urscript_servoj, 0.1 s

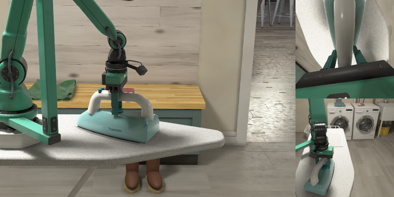R joints 36 9 133 39 -162, 254 -187 968, 0 0 -100, -81 -58 0, 49. Camera -750 -1281 1475, 69 66 -30, 69 -72 2
servoj([0.6332, 0.1497, 2.3128, 0.6790, -2.8282])
rq_move(142)

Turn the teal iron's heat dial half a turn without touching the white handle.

servoj([0.6332, 0.1496, 2.3129, 0.6789, -2.8603])
